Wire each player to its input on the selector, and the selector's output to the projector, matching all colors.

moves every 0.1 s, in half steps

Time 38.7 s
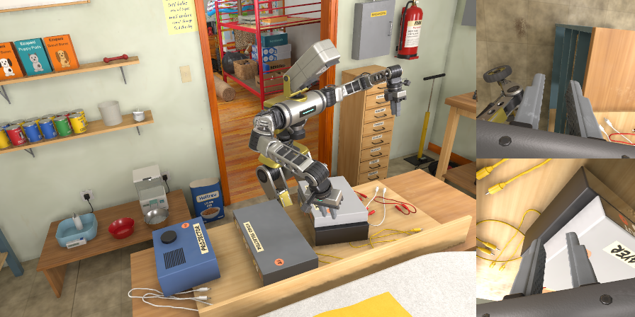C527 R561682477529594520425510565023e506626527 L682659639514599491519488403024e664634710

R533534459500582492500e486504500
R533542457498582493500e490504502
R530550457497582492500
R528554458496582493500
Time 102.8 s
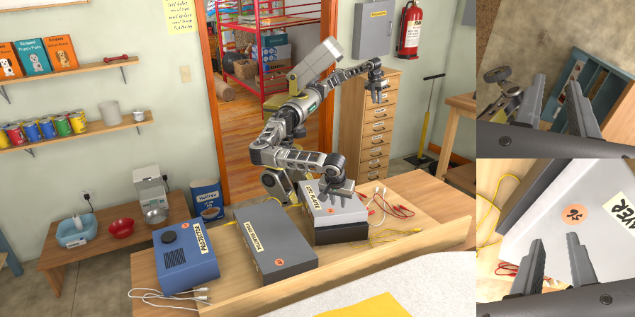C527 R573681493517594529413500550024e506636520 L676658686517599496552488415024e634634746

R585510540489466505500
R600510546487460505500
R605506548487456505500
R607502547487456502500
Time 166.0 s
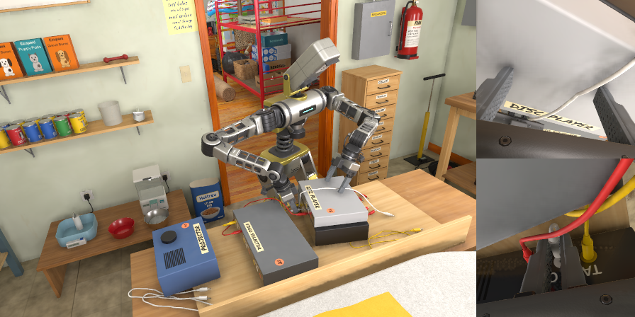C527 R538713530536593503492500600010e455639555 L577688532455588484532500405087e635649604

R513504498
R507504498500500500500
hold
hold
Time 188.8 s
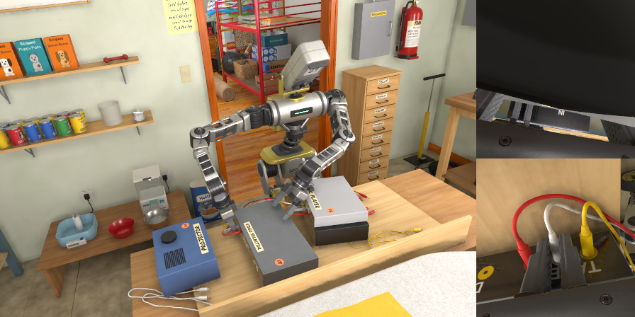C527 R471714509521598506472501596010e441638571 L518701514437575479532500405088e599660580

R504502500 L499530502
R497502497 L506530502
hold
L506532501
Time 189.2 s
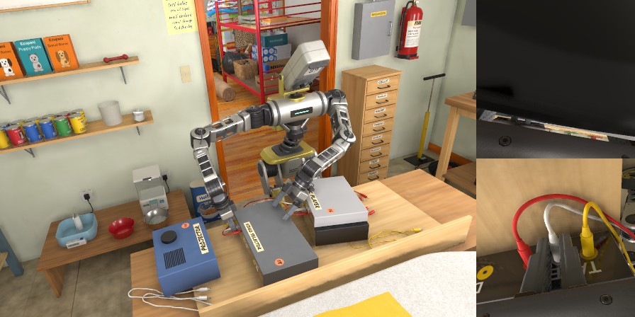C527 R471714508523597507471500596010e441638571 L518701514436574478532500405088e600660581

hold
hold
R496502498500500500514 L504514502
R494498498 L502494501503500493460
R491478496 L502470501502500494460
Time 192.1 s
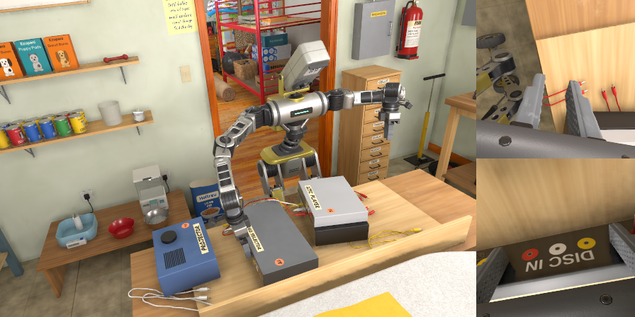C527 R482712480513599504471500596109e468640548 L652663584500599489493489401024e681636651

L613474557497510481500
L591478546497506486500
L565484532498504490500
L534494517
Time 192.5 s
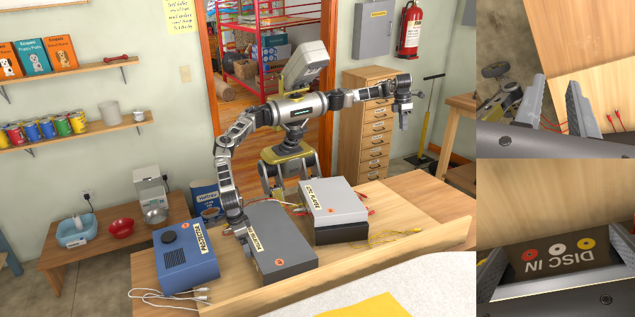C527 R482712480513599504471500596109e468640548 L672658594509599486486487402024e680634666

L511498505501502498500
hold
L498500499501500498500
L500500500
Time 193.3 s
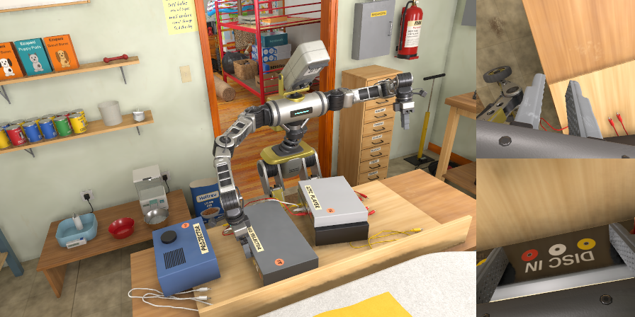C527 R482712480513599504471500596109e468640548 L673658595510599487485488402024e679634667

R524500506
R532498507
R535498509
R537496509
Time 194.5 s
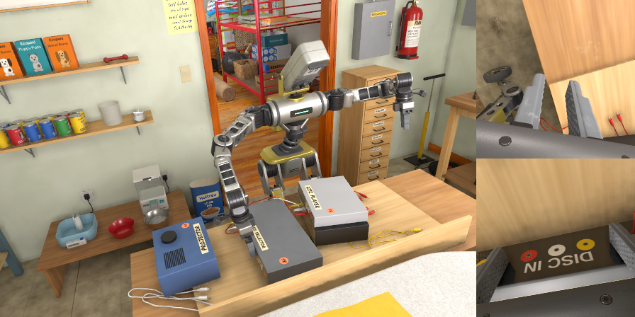C527 R486712482511599503471500596109e467639549 L673658595510599487485488402024e679634667

R526498505
hold
hold
hold
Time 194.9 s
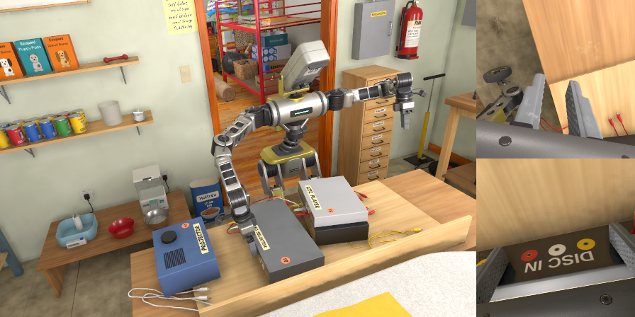C527 R487712482512599503471500596109e467639549 L673658595510599487486488402024e679634667

hold
R499498497
R485494494502500496460
R483476495501500498460
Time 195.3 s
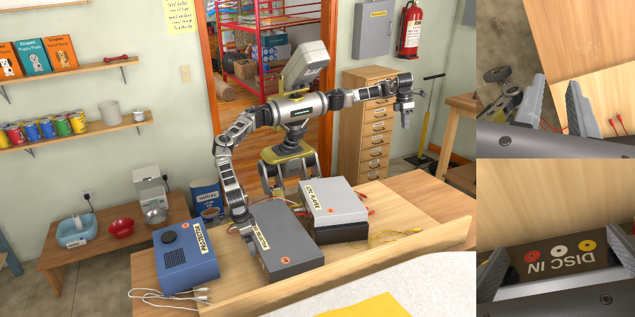C527 R486711482513599504471500596089e467640548 L674658595510599487486488402024e679634667

R490454498501498498460
R497428501500494500460
R501416509500486500460
R499424522502462501500
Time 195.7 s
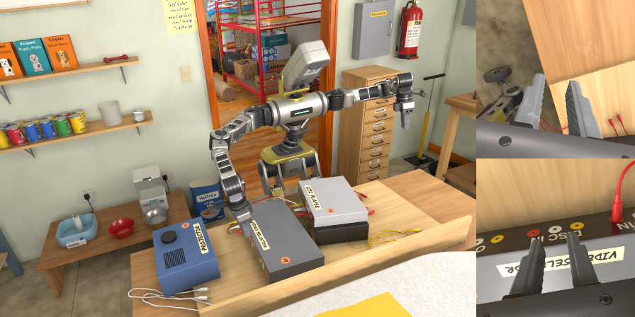C527 R485696483513599505463500593024e465634550 L673658595510599487486488402024e679634667

R497442532502438501500
R498458536501426503500
R497470538501422503500
R496476540503422503500
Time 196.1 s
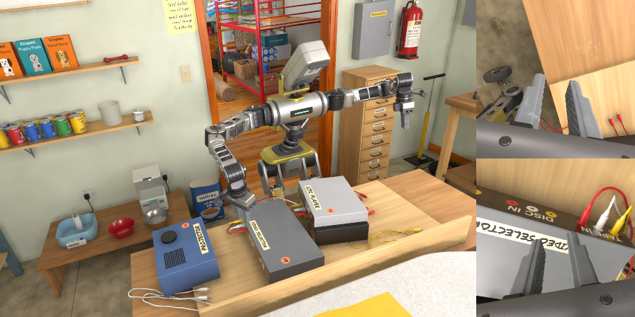C527 R484687490506599511420498560024e460630553 L673658595510599487486488402024e679634667

R496476540503422503500
R497476538501420503500
R497476538501420503500
R496476535501422503500
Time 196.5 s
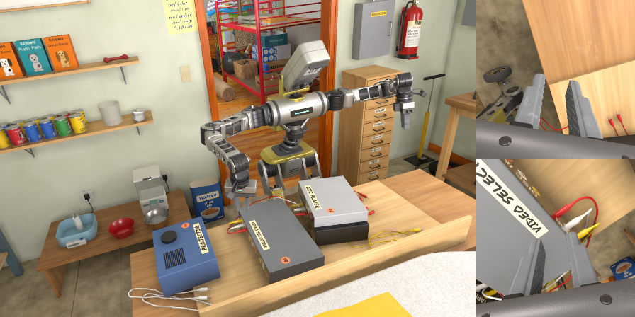C527 R484682499496599513400495506024e456628556 L673658595510599487486488402024e679634667

R496476535501422503500
R496476535499420502500
R496476535499420502500
R498476534499422502500e476490525
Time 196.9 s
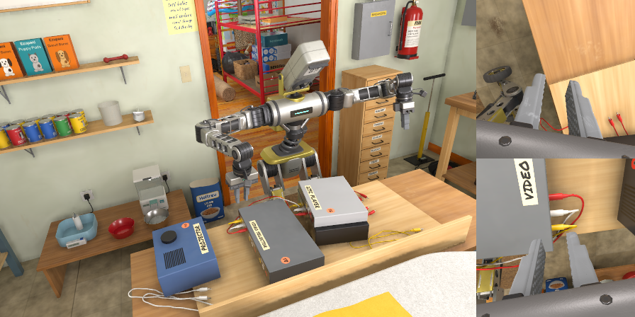C527 R483677506488599508414494450024e450627561 L673658595510599487486488402024e679634667

R498476534499422502500
R498474534499422502500
R498476534499422502500
R499476532498420499500
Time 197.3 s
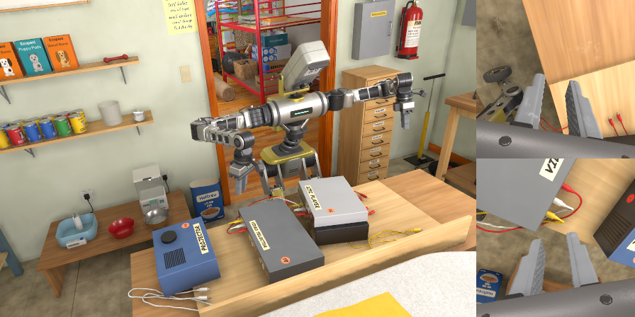C527 R483672513485599498455492411024e445627567 L673658595510599487486488402024e679634667

R499476532498420499500
R499474532497422501500
R501474533497422501500
R503472534498422499500
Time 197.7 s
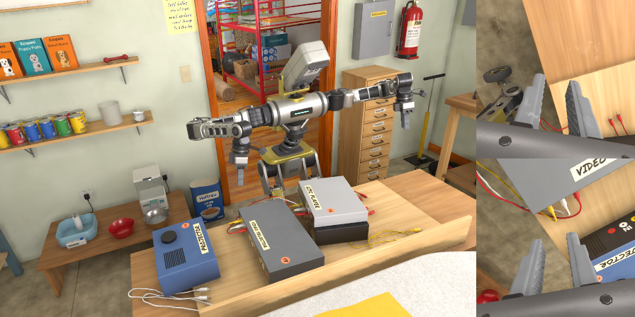C527 R483667519488599489505490401024e439629575 L673658595510599487486488402024e679634667

R503470534500422500500
R503470534500422500500
R503472534499426497500
R503478528499440497500
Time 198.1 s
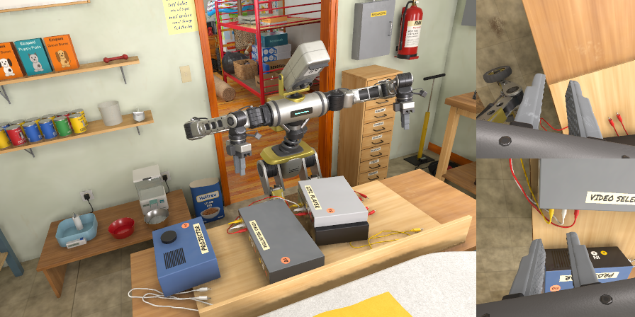C527 R483660527497599483557488419024e435631581 L673658595510599487486488402024e679634667

R501486518500458500500
R501492509500478500500
R501498503
hold
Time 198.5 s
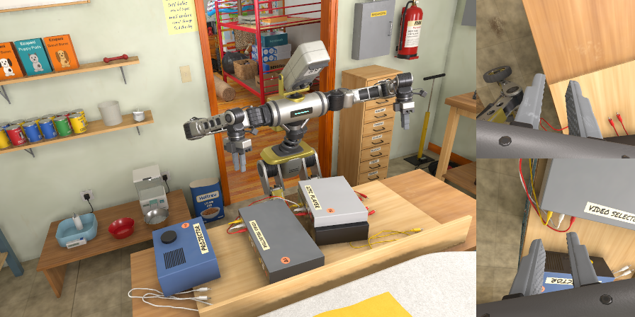C527 R483658529501598483572488432024e434632584 L673658595510599487486488402024e679634667

hold
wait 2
R501500503
hold
hold
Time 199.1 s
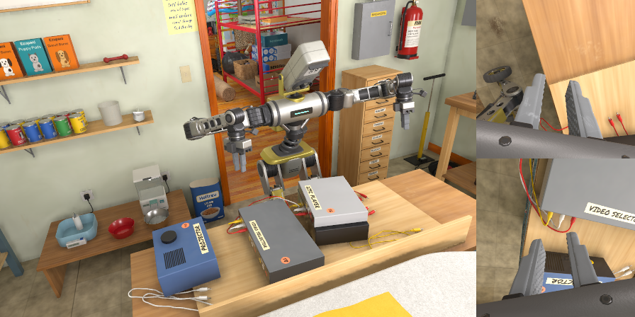C527 R484658530501599483572488431024e434632583 L673658595510599487486488402024e679634667

hold
B500500497
B500500489
B500500477
L498500499 B500500465
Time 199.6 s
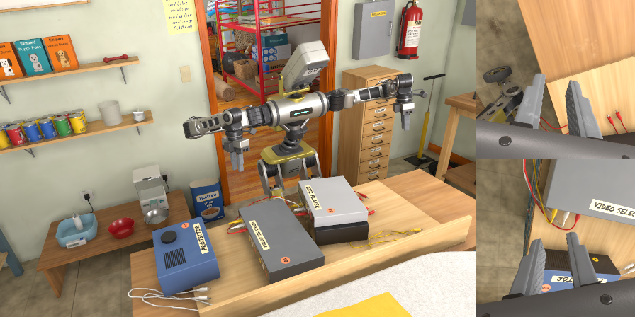C527 R480658532500599483569488429024e432632587 L672658591510599486482488402024e680634663

R497500501 B500500453
L499500497 B500500443
B500500435
B500500429
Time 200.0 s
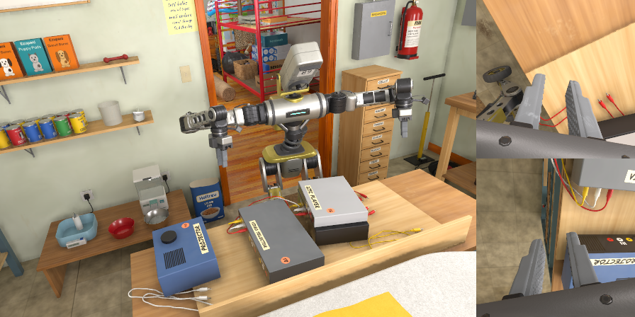C527 R462658545497599483557488419024e424632607 L661658572507599485467488406024e681634641

B500500425
R498500502 L498500500 B500500422
B500500422
B500500423
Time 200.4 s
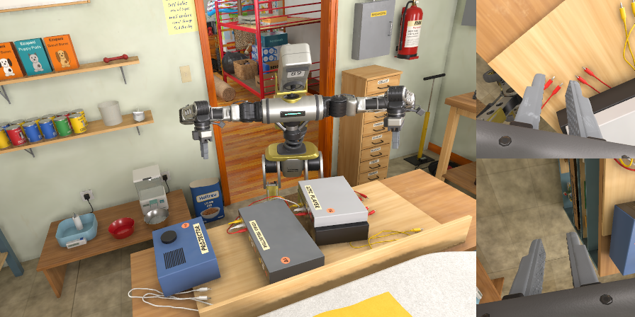C527 R442658567494599484537488408024e419633637 L642658548504599484447488416024e677634611

B500500427
B500500432
R502500498 B500500440
L502500500 B500500449
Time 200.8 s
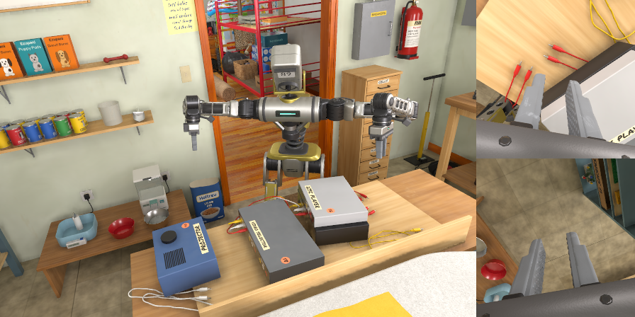C527 R428658591490598486518487402024e420632664 L620658532501599483431488429024e668634586

B500500460
L502500501 B500500471
B500500483
R501500497 L503500501
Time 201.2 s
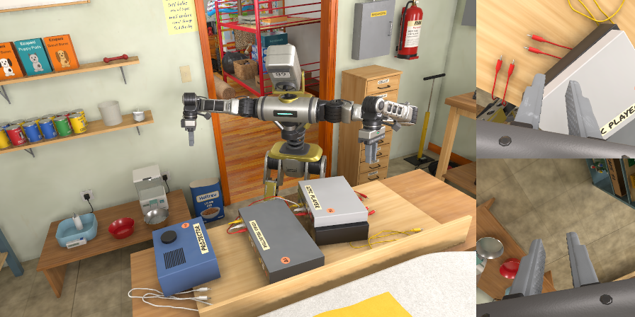C527 R424658602489599487509488401024e423632676 L610658526499599483424488436024e662634576

hold
hold
hold
hold
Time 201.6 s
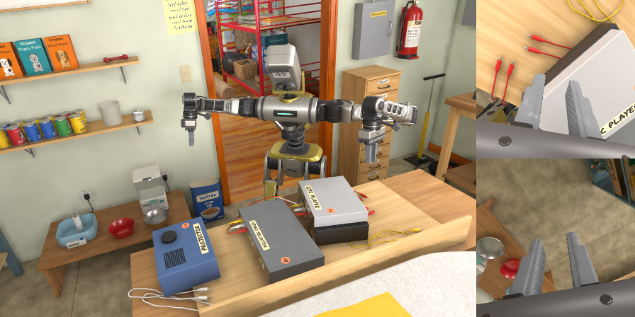C527 R424658602489599487509488401024e423632675 L610658526499599483424488436024e662634576

L503508491500488500500
L506518479501474502500
L507530464501454502500
L510538453501440504500
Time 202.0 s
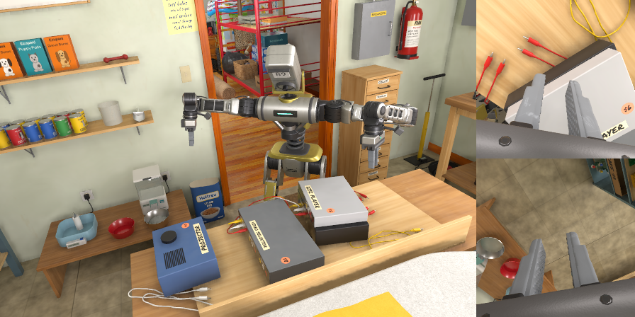C527 R424658602489599487509488401024e423632675 L611663521502599484442488419024e661635574

L512546446499430504500
L514548441499426504500
L514548441499424504500
L512548441497424503500
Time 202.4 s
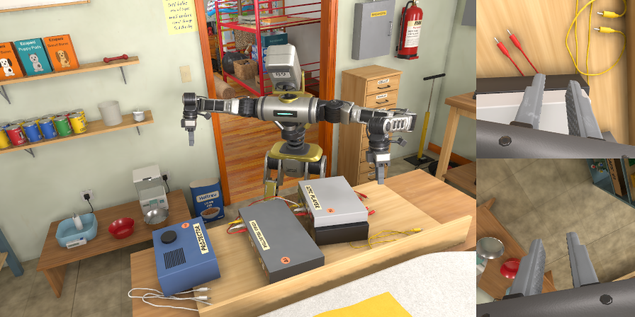C527 R424658602489599487509488401024e423632675 L614673508507599486493487401024e657637568

L512548441497424503500
L515548443497424503500
L514548441497424503500
L512548441496424501500
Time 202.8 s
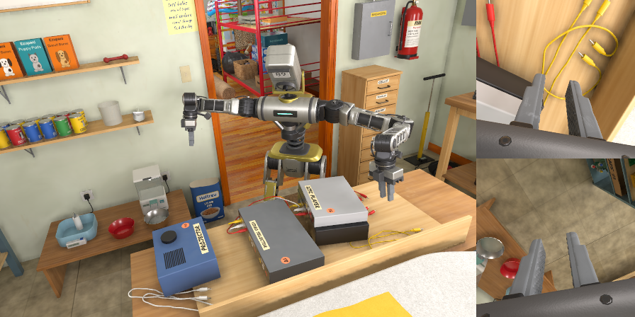C527 R424658602489599487509488401024e423632675 L617683496512599490547486413024e651641561

L513548443494424502500
L513548443494424502500e459514463
L512548441494426500500e452514461
L511546442494426500500e445516459
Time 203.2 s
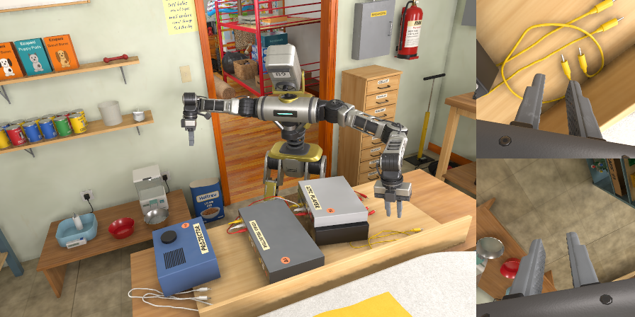C527 R424658602489599487509488401024e423632675 L620694483516599495586484452024e642645553

L511546444496428499500e437516462
L512542448496432499500e433510461
L508532460496448499500
L504520473496464499500
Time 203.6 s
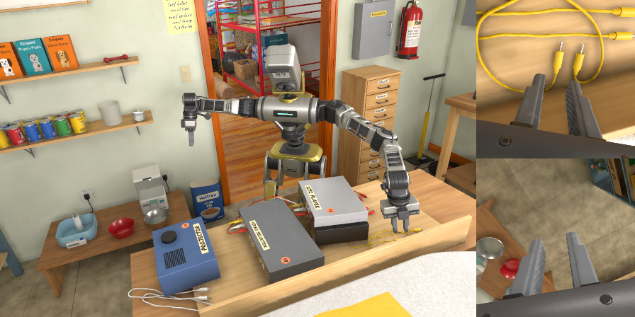C527 R424658602489599487509488401024e423632675 L622702474517599500598483494024e628648545

L502508487497482499500
hold
hold
hold
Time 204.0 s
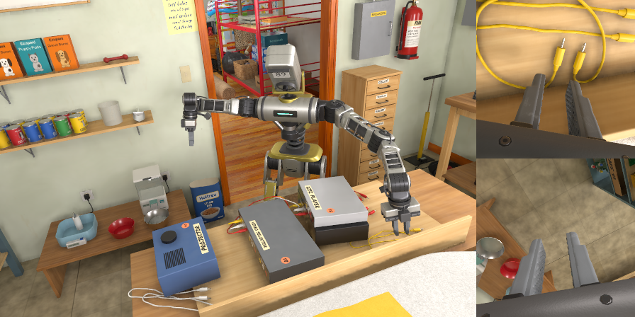C527 R424658602489599487509488401024e423632675 L622703473518598500598482499024e625648544

L508526504
L514554510500504500500
L518572511
L517572507
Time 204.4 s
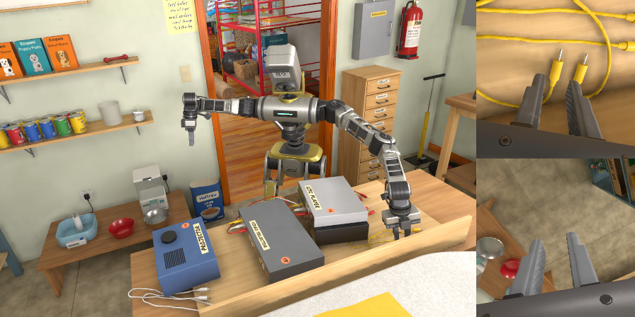C527 R424658602489599487509488401024e422632675 L625714475518598500598482497024e627651545

L509556503
L503536501
L500516500
hold
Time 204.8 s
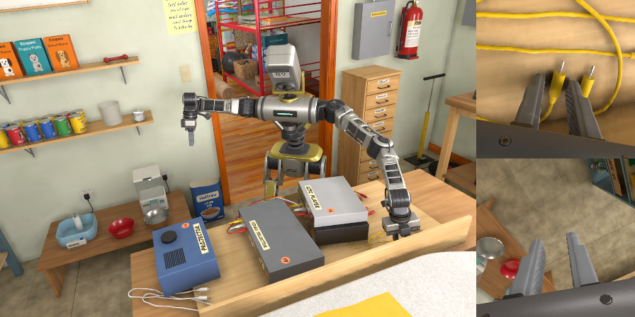C527 R424658602489599487509488401024e422632675 L626720475518598500598482497024e626655546

hold
L502504499500500500476
hold
hold
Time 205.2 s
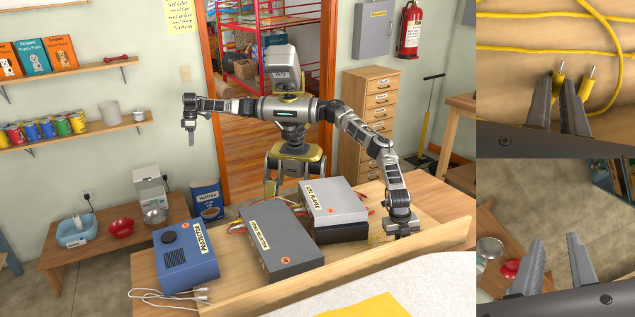C527 R424658602489599487509488401024e423632675 L626720475517598500598483497010e626655546

hold
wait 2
R520502491501506497500
R546506481502512493500
R578512468502520487500
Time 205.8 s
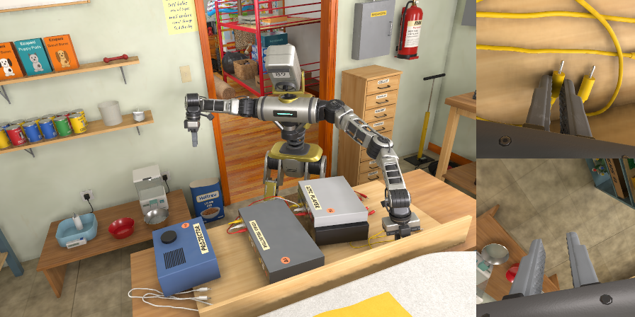C527 R431659599492599488502488401024e422631673 L626720475518598500598482497010e626655546

R603516460501526483500
R615518454500528481500
R621518452500530481500e495468428
R623518452500530479500
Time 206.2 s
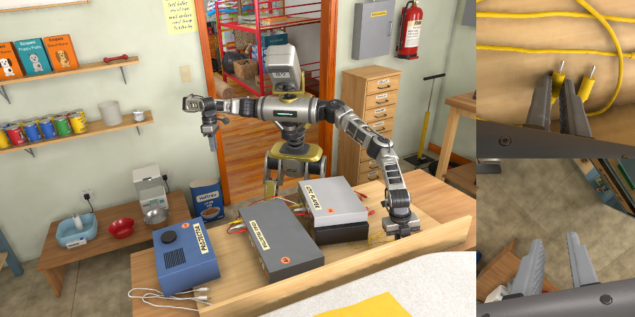C527 R455663590502599489480490403024e420626660 L626720475518598500598482497010e626655546

R622516450497530478500 L502498499
R621518450497532478500 L500476500
R620518448496532480500 L495448504500502500500
R622516448493530479500e523478408 L477422520501510502500
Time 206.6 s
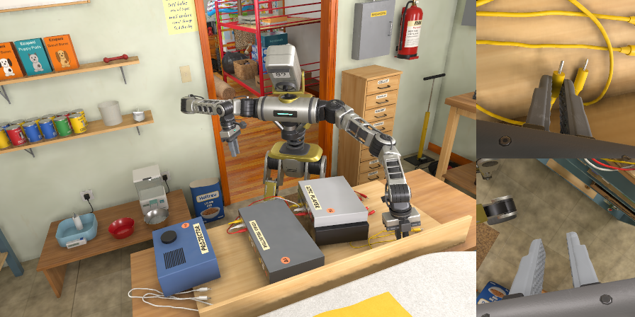C527 R477667581512598486460492409024e422621641 L626715475518598499598482496010e628653546

R622516448491530480500e529478409 L455408538501516504500
R620516448491530480500e539484405 L442398548501520504500
R619516446491530480500e545488405 L437394552501522504500
R619516445489530480500 L434396555501524504500
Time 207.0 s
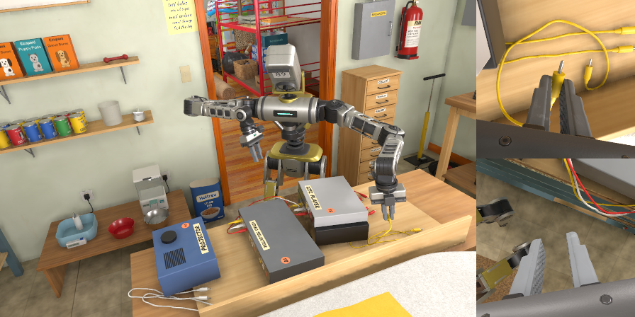C527 R506671568523594476438495422024e430617621 L613692486515599496597485481010e638646550

R619516445488530483500 L434396555503524503500
R619516446486530483500 L425404554503528503500
R619516445484530484540 L411418550503534503500e485460486
R618514443484530484540 L390448544504546505500e474454479
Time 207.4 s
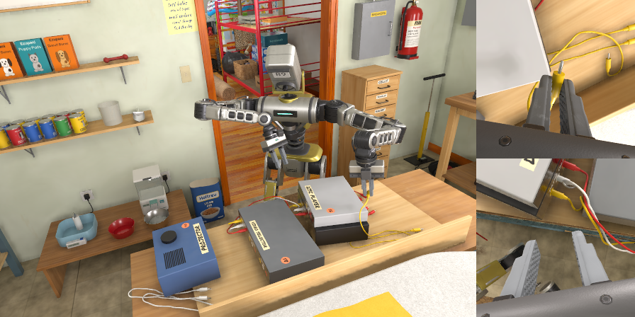C527 R528674559526589464423497436036e445616601 L599675495512599495592487463010e638640550

R616514443485530486540 L375476536504556507500e460466473
R616514443483530487523 L368496533504560507500e446478469
R616514443481530487500 L368500533506560506500e432486465
R612514445482528489500 L368500533506560504500e424496466
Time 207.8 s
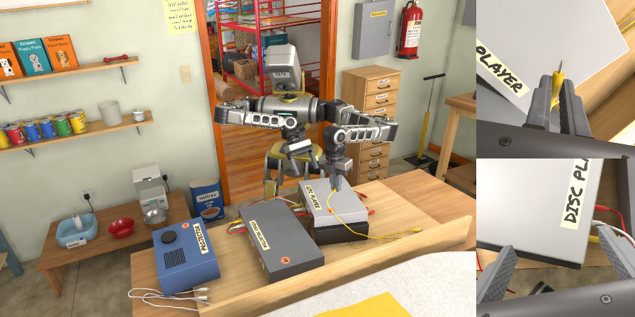C527 R556677546525581447410499456088e469618586 L568672504505600495565493424010e627634544

R603516448482526491500 L368504526506560504500e417500470
R574530461485520492500 L375526505506562504500
R541544478491512497500 L386546480508560504500
R515544487 L404562464508554504500
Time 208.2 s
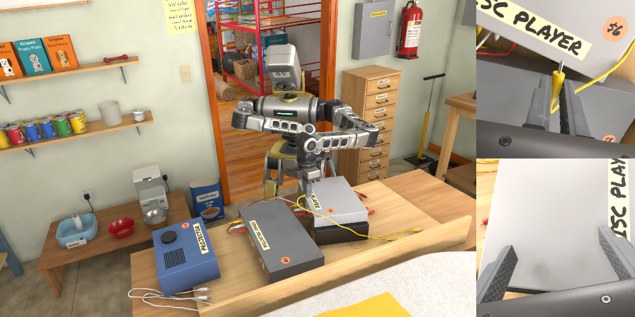C527 R570685540521576438405500468088e488624581 L543678503501600499526499403010e607636538

R503538495 L426566465503546503500
R499532498 L456556506501528502500
R500526500 L478540549500512500500
L495530563
